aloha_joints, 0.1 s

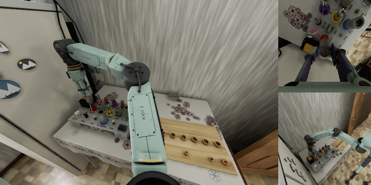R joints -20 114 -89 68 -68 100 146, 555 496 221, 0 0 -100, -83 -56 0, 41. Torso joints 572. Base. Head 20 38. Camera 237 30 565, 74 27 -62, 34 -94 0
[-0.345, 1.996, -1.546, 1.186, -1.180, 1.747, 2.553, 0.34, 0.572, 0.000, 0.000, 0.000, 0.350, 0.663]

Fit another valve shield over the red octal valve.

[-0.344, 1.994, -1.548, 1.190, -1.181, 1.744, 2.555, 0.26, 0.572, 0.000, 0.000, 0.000, 0.351, 0.663]
